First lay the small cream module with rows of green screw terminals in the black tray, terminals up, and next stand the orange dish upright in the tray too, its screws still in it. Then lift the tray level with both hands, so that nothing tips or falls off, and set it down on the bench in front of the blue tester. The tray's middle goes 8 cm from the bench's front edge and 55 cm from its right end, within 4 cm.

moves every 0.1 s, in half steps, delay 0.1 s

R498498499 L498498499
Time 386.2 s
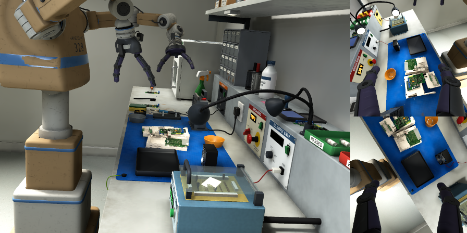C516 R470552532519595523587495450126t500426646i500574647e454476463 L505549624505562421402517508126t500575646i500426647e443499692

R498502499e506512500 L498502499
R498512499e513534501 L496512499e509528493
R496524499e517556501 L496524499e510550493
R496538501e518568503 L498536499e512560492
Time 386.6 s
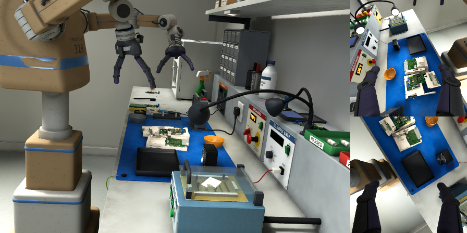C516 R470554532519595523587495450126t500426646i500574647e455479463 L505551624505562421402517508126t500575646i500426647e444501692

R498546501e518572503 L498546499e512564490
R498552499e518576505 L498554499e512568490
R498546499e514566504 L498544499e510558491
R498540499e509558504 L495538497e509550493
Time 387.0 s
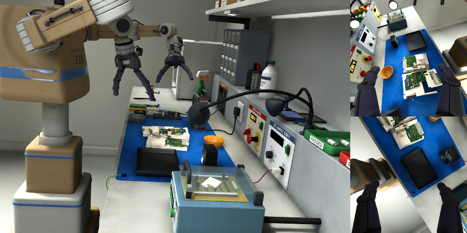C516 R470565532519595523587495450126t500426646i500574647e459495464 L505562624505562421402517508126t500575646i500426647e446515691

R496538499e509556504 L495536497e509550493
R496540501e509556504 L498540499e510552491
R498540499e507550502 L498540499e510550491
R498534499e504542501 L498534499e509544493
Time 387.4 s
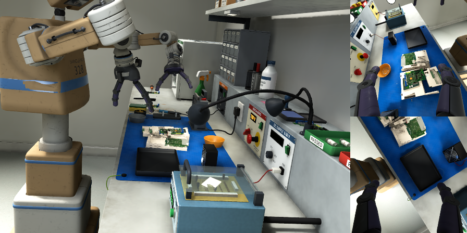C516 R470574532519595523587495450126t500426646i500574647e460507464 L505572624505562421402517508126t500575646i500426647e446527691

R498532499e502538501 L496532499e509544493
R498534499e502540501 L496534499e508546492
R498532501e502538501 L498532499e508544492
R498532501e502538499 L497532497e510548491
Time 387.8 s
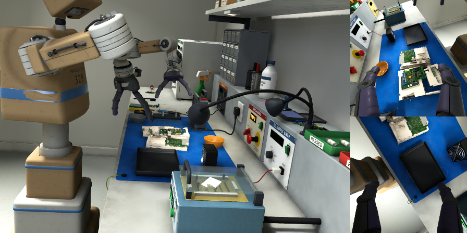C516 R470582532519595523587495450126t500426646i500574647e461515464 L505579624505562421402517508126t500575646i500426647e447537690

R498524499e500534500 L498524499e510544491
R498512499e499520498 L496510499e510528491
Le506510492
R496498499
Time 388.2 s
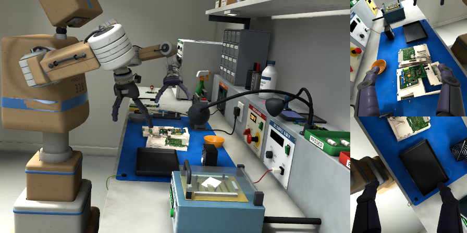C516 R470587532519595523587495450126t500426646i500574647e461522464 L505584624505562421402517508126t500575646i500426647e448546689

hold
hold
R499498496500502500500 L493502498500498500500t500499500i500501500
R503498482501510504500e489500482 L477520498501492504500t500488500i500512500
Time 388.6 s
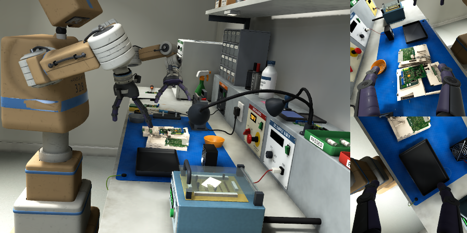C516 R470587532519595523587495450126t500426646i500574647e461521464 L505584624505562421402517507126t500575646i500426647e449546689

R507500467503518510500e474498466 L457540502502484508500i500512500
R512500453504526513500e462496454 L437554503501474510500t500490500i500511500
R513498444504532515500e457496452 L426560504499470513500t500493500i500511500
R514498440506534515500e454498453 L424560505499468513500t500494500i500510500
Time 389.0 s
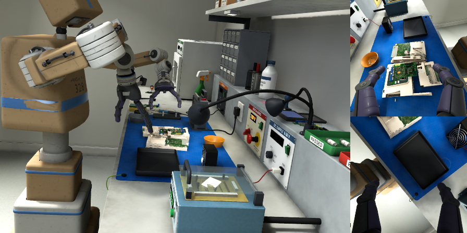C516 R472587524515596523578503437126t500426646i500574647e455521457 L495594625512563423401511493105t500562646i500439647e439556697

R516498439506532515500e455500459 L430552503499470513500t500495500i500504500
R518500439506532515500e456500462 L442540502497474511500t500496500i500499500
R518500439508532514500e457502466 L456528500498482509500t500498501i500511500
R516498439510532514500e458502470 L475516501499490504500t500500499i500502500
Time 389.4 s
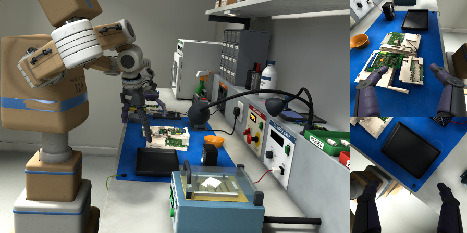C516 R476587511510596525559515421126t500426646i500574647e445521447 L482605625523564427404502472093t500555647i500445647e422563706

R516500439510534512500e459502474 L487506499499494502500t500499500
R516500439510532512500e462504475 Lt500489500i500513500
R516498439511532511500e469514480 Lt500498500i500498500
R517498441513532509500e474520482 L498498501
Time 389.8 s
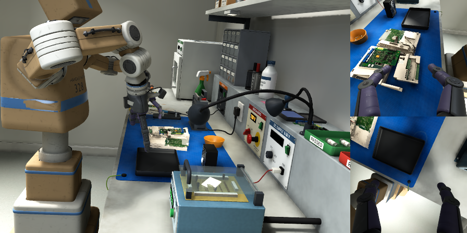C516 R480587498507595532537527411126t500426646i500574647e435522441 L480606625525564427405500468077t500549647i500455647e418563708

R515500444511530509500 Li500492499
R510500454508524508500
R507500465507518504500
R503498482504510501500
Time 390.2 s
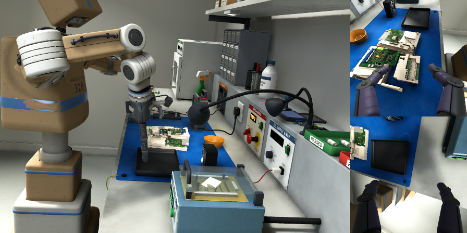C516 R483588487508592538516537408126t500426646i500574647e430526437 L480606625524564427405500468087t500553646i500448647e418563708

R498498494500504500500
hold
hold
R499496502
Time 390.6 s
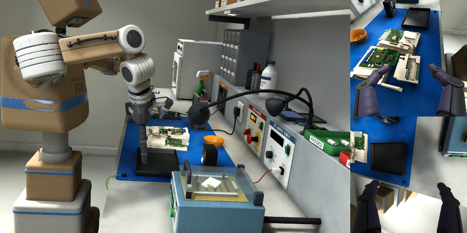C516 R484588485509592539513538408126t500426646i500574647e429528436 L480606625524564427405500468088t500553646i500448646e418563708

hold
L496496501
hold
hold
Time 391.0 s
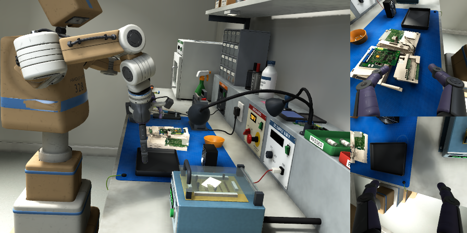C516 R484588486509592539513538408126t500426646i500574647e429528436 L480606625524564427405500468088t500553646i500448646e418563708

hold
L500518494
L504540486e512516490
L504550486
L504548491
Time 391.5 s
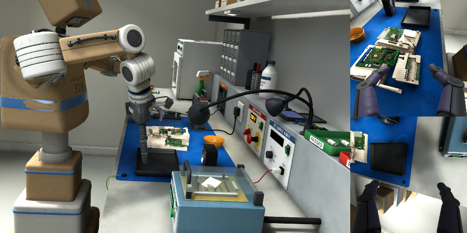C516 R484588486509592539513538408126t500426646i500574647e429528436 L480611624524564427405500469088t500553646i500448646e419565707

L501542496500500500500
L498530499
L498514501
hold
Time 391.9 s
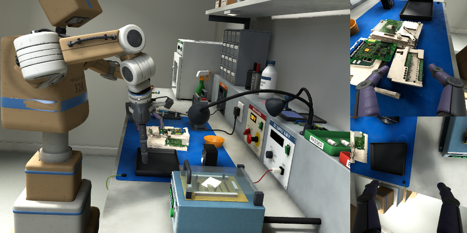C516 R484588486509592539513538408126t500426646i500574647e429528436 L481620623524564427405500469088t500553646i500448646e419569705

hold
Lt500492500i500506500
Lt500487500i500512500
Lt500493500i500507500
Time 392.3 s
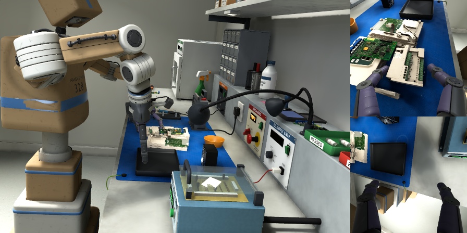C516 R484588486509592539513538408126t500426646i500574647e429528436 L481621623524564427405500469081t500548646i500451646e419569705

Lt500497500i500508500
Lt500489499i500521498
Lt500478496i500535493
Lt500475495i500535492
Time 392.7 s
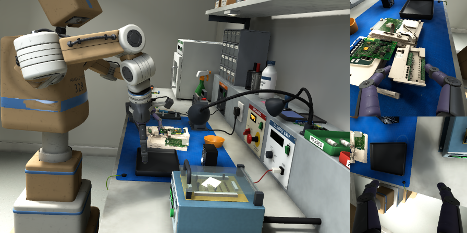C516 R484588486509592539513538408126t500426646i500574647e429528436 L481621623524564427405500469069t500543646i500458647e419569705

Lt500470493i500538490
Lt500474495i500535492
Lt500477496i500532493
Lt500479496i500529494
L496494501t500481497i500526495
L494474500t500482497
L493450498i500525496
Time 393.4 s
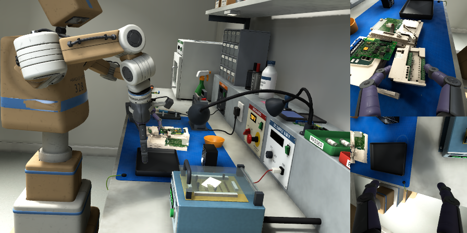C516 R484588486509592539513538408126t500426646i500574647e429528436 L481620623524564427405500469067t500542646i500458646e419569705

L496436493
L501432483500502500500
L517444456
L532462431500502500500
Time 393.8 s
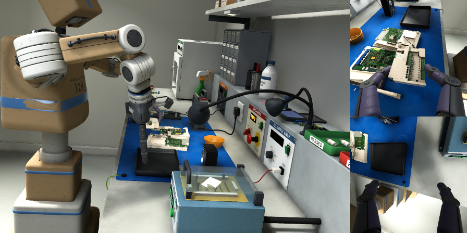C516 R484588486509592539513538408126t500426646i500574647e429528436 L481608621524564427405500469068t500542646i500458647e421565706

L542478413
L545488408500502500500
L543492403
L538494404499502498500
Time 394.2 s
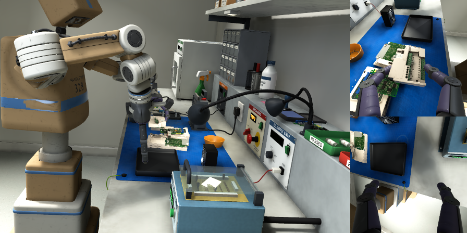C516 R484588486509592539513538408126t500426646i500574647e429528436 L490603603522565427404500471068t500542646i500458647e439568694

L532494400
L526494401e556496418
L519496399e548494418
L513498399
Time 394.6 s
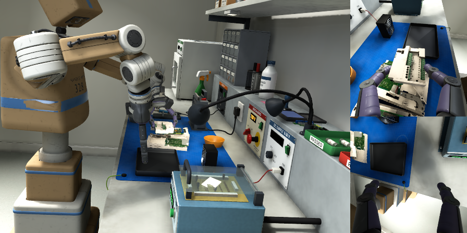C516 R484588485509592539513538408126t500426646i500574647e429528436 L497603581521565427404500472067t500542646i500458647e453569676

L506502395
L498504397500500500500
L492508398
L488512397
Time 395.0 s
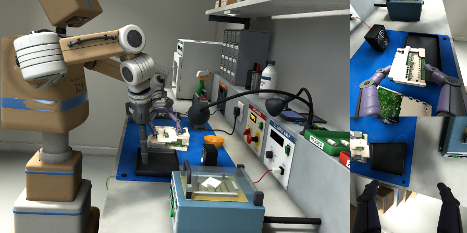C516 R484588485509592539513538408126t500426646i500574647e429528436 L499604558521565427404500472067t500542646i500458647e460569657

L483516401
L480516406
L480516421e490514426
L482512443
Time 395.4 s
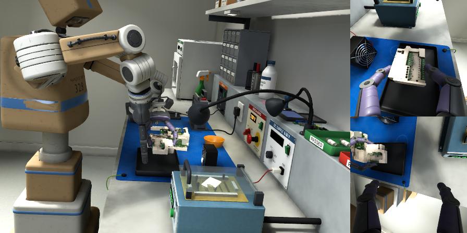C516 R484588485509592539513538408126t500426646i500574647e429527436 L496607536521565427404500472067t500542646i500458647e461570637

L489506470
L495500489
hold
hold
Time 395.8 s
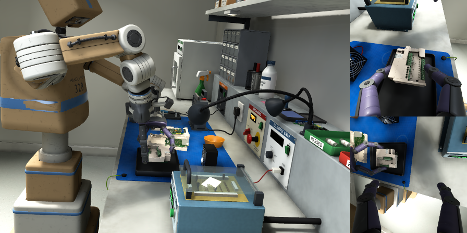C516 R484588485509592539513538408126t500426646i500574647e429528436 L494609527521565427404500472067t500542646i500458647e460571629

hold
hold
hold
L497496505
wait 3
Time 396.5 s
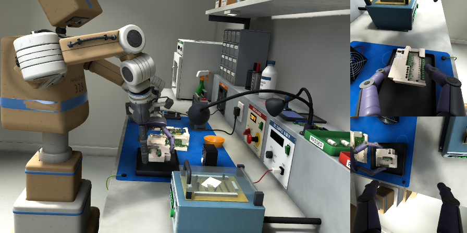C516 R484588485509592539513538408126t500426646i500574647e429528436 L494609527521565427404500472067t500542646i500458647e460571630

L499512502498502501500
L499528504498504501500
L500536506
L499532504499502498500
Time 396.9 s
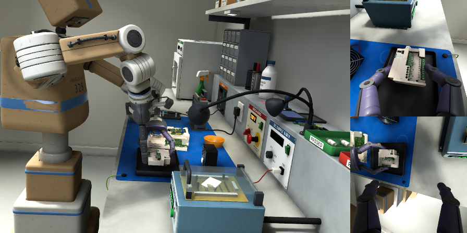C516 R484588485509592539513538408126t500426646i500574647e429528436 L494614528520564426404500474067t500542646i500458647e459573630

L497526503
L499520502t500486498i500519497
L499510502t500495500i500507500
Lt500501500i500499500
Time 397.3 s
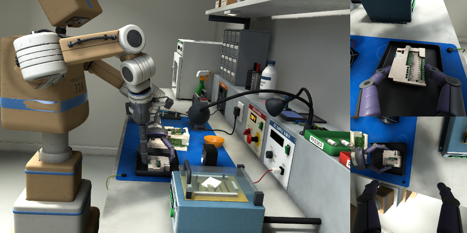C516 R484588485509592539513538408126t500426646i500574647e429528436 L495620528520564426403500474068t500542646i500457646e458576630

Lt500503500i500497500
Lt500505500i500496500
Lt500507500i500494500
Lt500505500i500496500
Lt500502500i500498500
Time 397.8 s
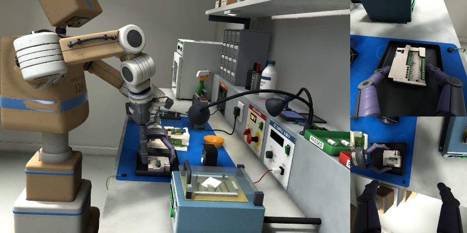C516 R484588485509592539513538408126t500426646i500574647e429528436 L495620528520564426403500474078t500548646i500453647e457577630

hold
hold
L497474503
L496450507
L497438511
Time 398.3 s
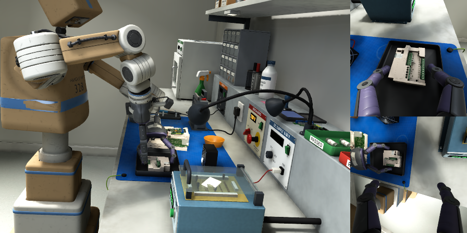C516 R484588485509592539513538408126t500426646i500574647e429528436 L495618528520564426403500474082t500550646i500451647e458576630

L502436516
L514444536502498501500e516464520
L528454556502496501500t500505500i500494500e517466537
L539470574500494500500t500510500i500490500
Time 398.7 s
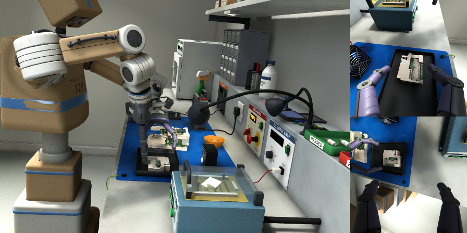C516 R484588485509592539513538408126t500426646i500574647e429528436 L496605532520565426404500473082t500550646i500451647e461570634

L547484585500494500500
L549490586502492501500
L553492585502490501500
L552494583502490501500i500499500
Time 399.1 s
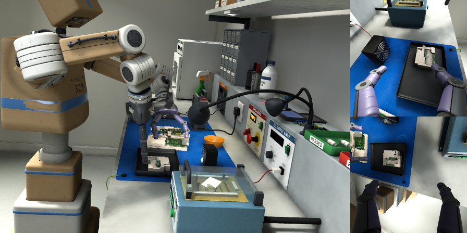C516 R484588486509592539513538408126t500426646i500574647e429528436 L506601549524565428405500469101t500559646i500442647e462567645

L553496585502488501500
L553496585504486501500
L552498583504484501500
L554498580504480501500e499480527
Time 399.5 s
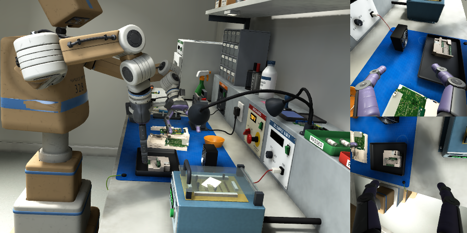C516 R484588485509592539513538408126t500426646i500574647e429528436 L518601567529567432408500460102t500560646i500441647e462564654

L556500582504476501500e502478522
L556504582505472503500
L556506580507470504500
L554506574507470504500
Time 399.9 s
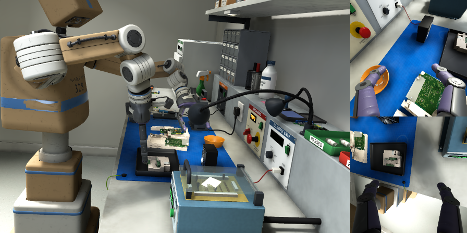C516 R484588485509592539513538408126t500426646i500574647e429528436 L531602585539570440416500445102t500560646i500441647e462561660

L551508569505468503500
L538506556505472503500
L529504544505480503500
L515500525502488501500
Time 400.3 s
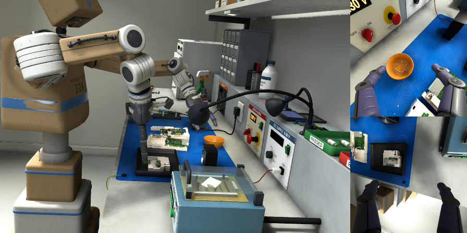C516 R484588485509592539513538408126t500426646i500574647e429528436 L543604600549573453430500428102t500560646i500441647e462558660

L505498511
hold
hold
hold
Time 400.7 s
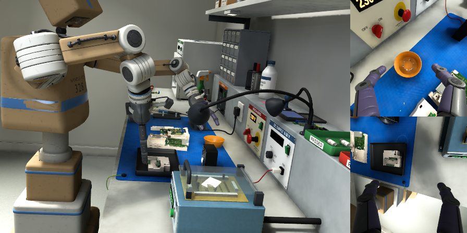C516 R484588485509592539513538408126t500426646i500574647e429528436 L546604603550574456434500425102t500560646i500441647e463557660

hold
hold
hold
L494498502
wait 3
L508518492
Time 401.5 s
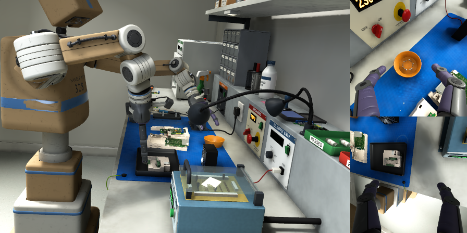C516 R484588485509592539513538408126t500426646i500574647e429528436 L545605603550574456434500425102t500560646i500441647e463557660

L518538483
L518548483
L513546488
L508542492
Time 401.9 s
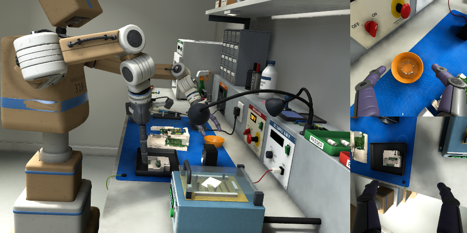C516 R484588485509592539513538408126t500426646i500574647e429528436 L549612600550574456434500425102t500560646i500441647e464559654

L503532495
L498516499
L497504503
hold
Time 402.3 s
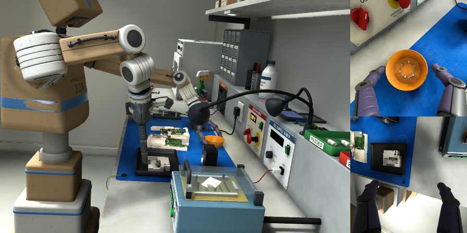C516 R484588485509592539513538408126t500426646i500574647e429528436 L551619598550574456434500425102t500560646i500441647e464561648

Lt500494500i500505500
Lt500488500i500512500
Lt500489500
L494496502t500493500i500511500
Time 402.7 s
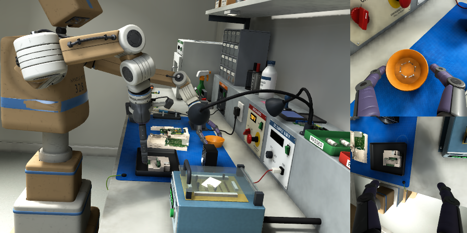C516 R484588485509592539513538408126t500426646i500574647e429528436 L551619598550574456434500425091t500554646i500446647e464561648

Lt500496500i500505500
Lt500505500
Lt500500501i500509500
Lt500494500i500516499
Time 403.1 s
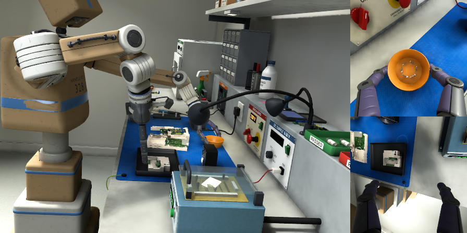C516 R484588485509592539513538408126t500426646i500574647e429528436 L551619598550574456434500425081t500550646i500452647e464561648

Lt500491500i500514499
Lt500485499i500517498
Li500518498
hold
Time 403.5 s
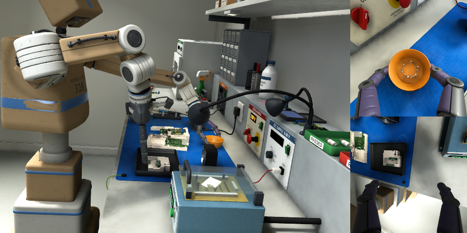C516 R484588485509592539513538408126t500426646i500574647e429528436 L551619598550574456434500425078t500549646i500455647e464561648

Lt500489500i500519498
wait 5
L494472502
L492446502
L489434499
L481430491500504500500
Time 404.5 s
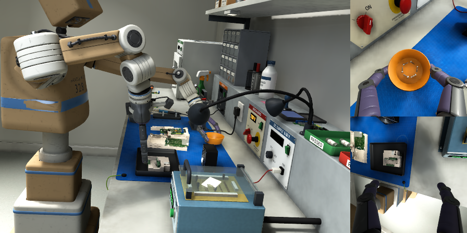C516 R484588485509592539513538408126t500426646i500574647e429528436 L550614598550574456434500425078t500549646i500455647e464559650

L459444472500514500500
L436462456500522500500
L422478443500528500500
L416488436498530501500
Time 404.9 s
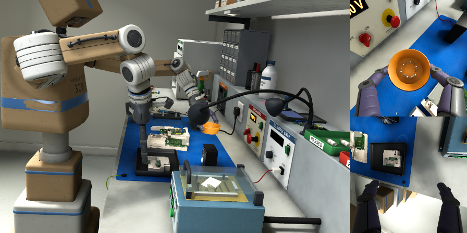C516 R484588485509592539513538408126t500426646i500574647e429528436 L543603592547574452428501431078t500549646i500455647e464557654

L415494434499532502500
L415496433501534502500
L417498432500534500500
L417500432498534501500e503502481
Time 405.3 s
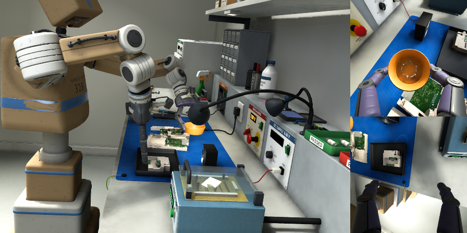C516 R484588485509592539513538408126t500426646i500574647e429528436 L525601578535575443414501449078t500549646i500455647e463561654

L418504431499534502500e503500474
L420510431501532502500e503504466
L423518432500532500500
L428520435498532501500
